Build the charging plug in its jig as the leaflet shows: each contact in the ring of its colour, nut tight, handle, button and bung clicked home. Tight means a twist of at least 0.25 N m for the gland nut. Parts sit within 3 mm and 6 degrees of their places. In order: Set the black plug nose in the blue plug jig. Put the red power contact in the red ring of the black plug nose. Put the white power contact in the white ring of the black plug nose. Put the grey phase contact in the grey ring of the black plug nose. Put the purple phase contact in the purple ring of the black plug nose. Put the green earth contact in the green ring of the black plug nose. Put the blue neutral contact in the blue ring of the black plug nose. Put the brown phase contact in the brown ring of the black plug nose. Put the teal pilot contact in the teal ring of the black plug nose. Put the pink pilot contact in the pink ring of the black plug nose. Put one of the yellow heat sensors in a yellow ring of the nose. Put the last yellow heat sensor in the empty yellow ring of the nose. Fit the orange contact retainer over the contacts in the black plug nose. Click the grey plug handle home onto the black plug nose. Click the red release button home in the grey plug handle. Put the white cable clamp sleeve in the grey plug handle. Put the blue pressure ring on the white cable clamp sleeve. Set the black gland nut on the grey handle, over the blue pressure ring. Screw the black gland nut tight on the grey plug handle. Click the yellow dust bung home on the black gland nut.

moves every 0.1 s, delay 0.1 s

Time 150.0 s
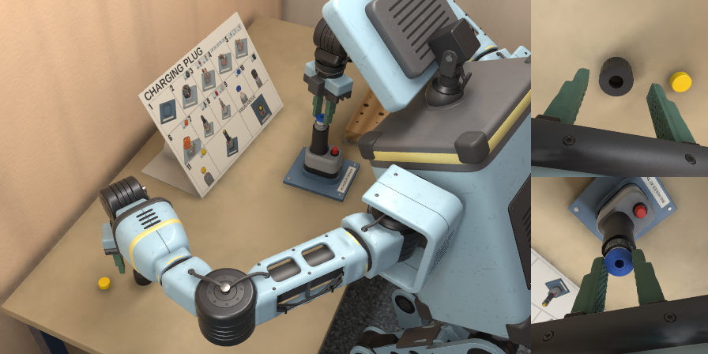C545 R528728526496600497561500421027e582677585 L429763442500600500401500486062e480708385

R499501499
hold
R499501500
hold
hold
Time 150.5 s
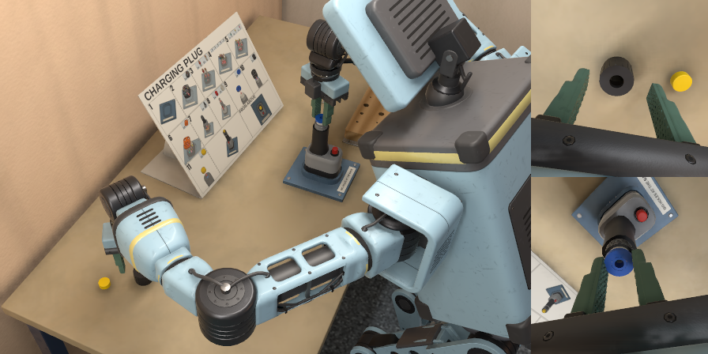C545 R528729526500600500561500421027e580677583 L429763443500600500401500486062e480708385

R500500500500500500513 L500506503
L500512506
L500517505
L500519502
L501517500
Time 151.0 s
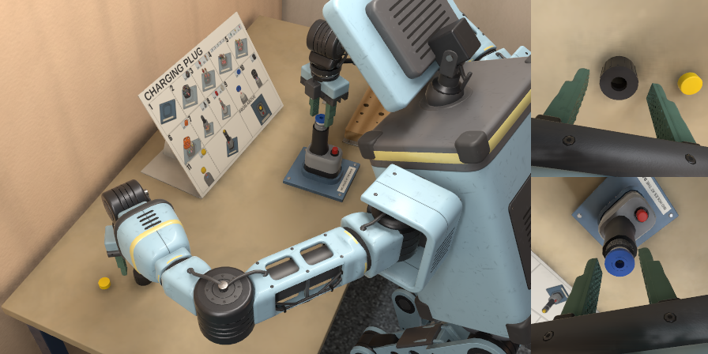C545 R528729526500600500561500421040e580677583 L429770444500600500401500486062e479709386

L500512500500500500460
L500506501500500500460
L500501501500500500460
L500500500500500500460
R500499500
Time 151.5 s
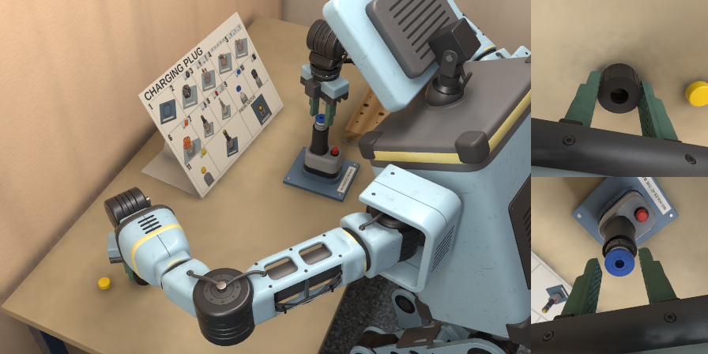C545 R528729526499600500561500421040e580677583 L429773444500600500401500486039e479710386

R500492500
R502485502
R509485511
R518488522
R525491532e533497522
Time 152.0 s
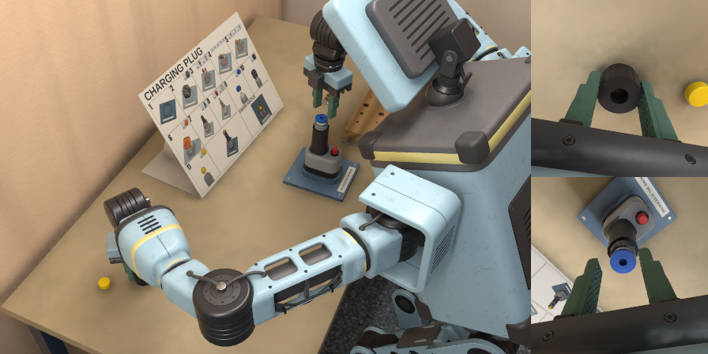C545 R532723531499600500561500421040e586675586 L429773444500600500401500486039e479710386

R529492537 L501498501
R531493539 L503492502500499500500
R532494539500500499500 L507484506500497500500
R532495539 L517479514500491500500
R531497539 L528478522500486500500
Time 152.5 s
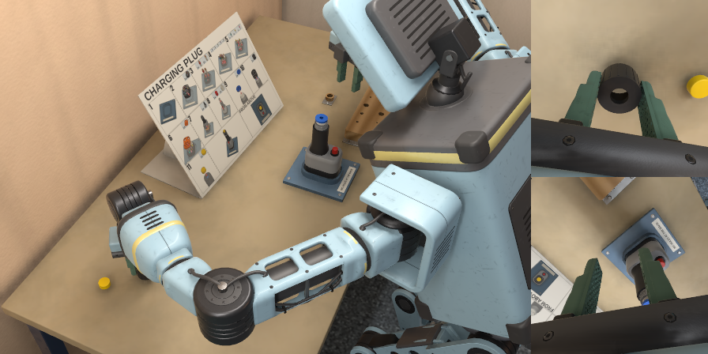C545 R549719552499600499561500421040e608678599 L433767448500600500402500480039e479709386

R531498539e546509514 L534477528500482500500
R531498539 L537476532500481499500
R529499537 L539477532500480499500e493491514
R526502533 L539477532500480500500
R520504524 L539477532500480500500
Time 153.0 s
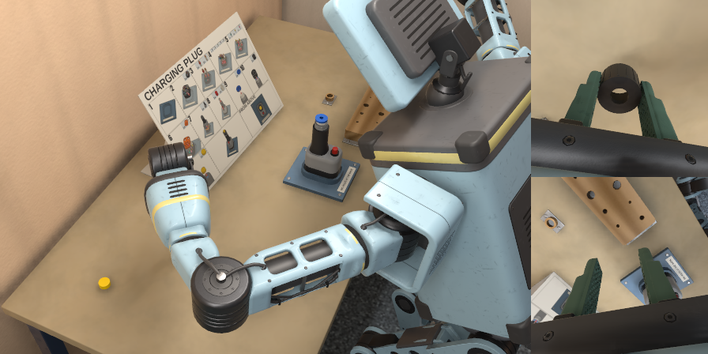C545 R564719572499600500561500421040e632684605 L453754464499600500415499447039e477705391

R513505515 L539477532500479499500
R505503507 L539478532500479499500
R501501503 L539479532500479499500e491487529
L539479533500479500500e492484532
L539478533500480500500
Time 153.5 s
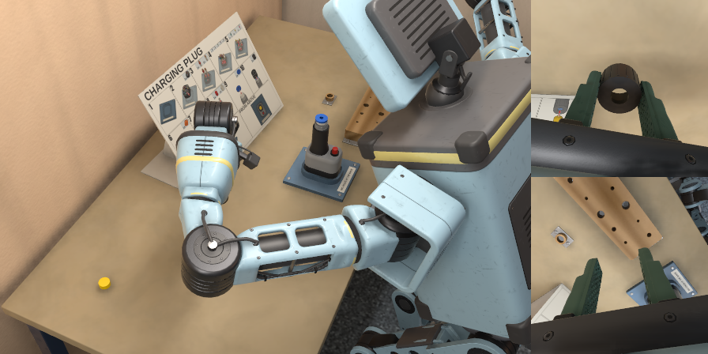C545 R568720576500600500561500421040e636686605 L474742482500600500442499419039e472699406

L539478533500480500500
L539480532500479499500
L540479533501479499500
L540479533501479500500e504477542
L539479532500479500500
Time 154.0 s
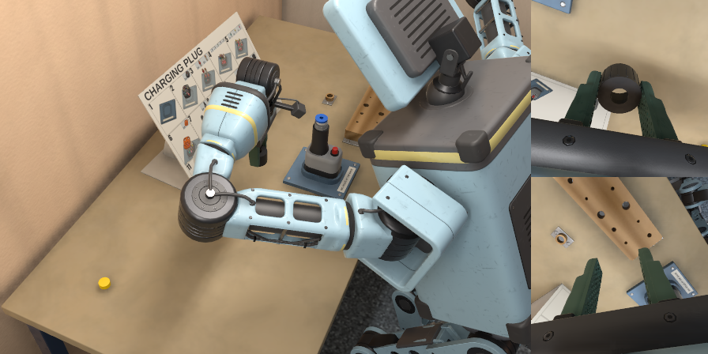C545 R568720576500600500561500421040e636686605 L496730500500600500476500403039e471689429

L539479532500479500500
L539480533500479500500
L540481533501479499500
L540481533501480500500
L539483532500480500500
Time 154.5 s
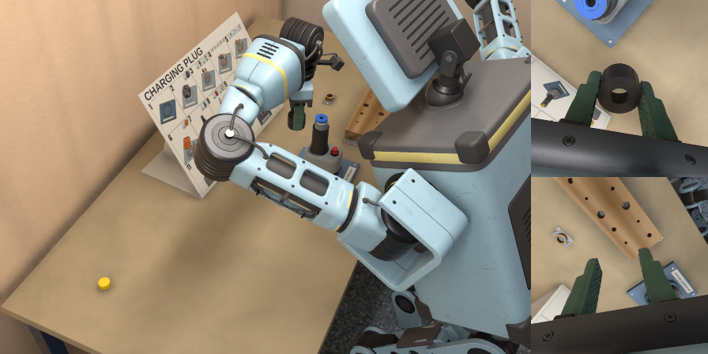C545 R568720576500600500561500421040e636687605 L517719518500600500515500401039e479677453

L532490527500483500500
L523498520501488500500
L511508510501494499500
L503515502
L500512499
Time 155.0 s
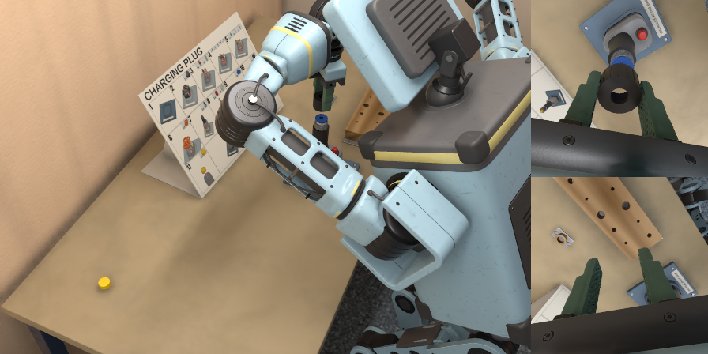C545 R568720576500600500561500421040e636687605 L528720527500600500533500406039e485674463

hold
L500500500
hold
L500501500
L501506500
L502511499
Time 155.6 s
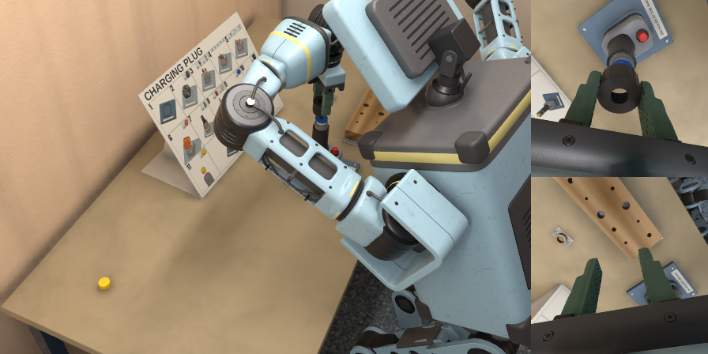C545 R568720576500600500561500421040e636687605 L528722527500600500533500406039e485675463

L502512499
L500510499
L500509500
L500508500
L500507500
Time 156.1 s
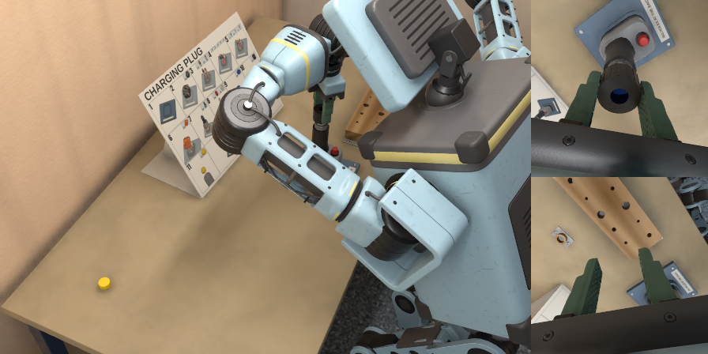C545 R568720576500600500561500421040e636687605 L528728527500600500533500406039e484678464

L500507500
L500507500
L500506500
L500504500
hold
